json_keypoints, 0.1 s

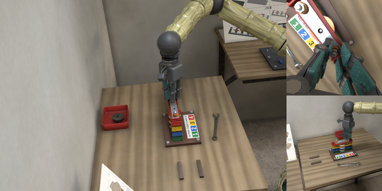R 741 -182 142, 1 0 -100, 45 -89 0, 19. Camera 1057 947 951, -14 -82 -56, -96 24 -11
{"arm": {"points": [739.6, -182.0, 262.3, 732.1, -164.3, 142.3, 749.4, -198.7, 142.3]}}

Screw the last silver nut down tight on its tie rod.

{"arm": {"points": [739.7, -181.4, 261.0, 724.8, -169.7, 140.9, 755.5, -193.0, 141.1]}}
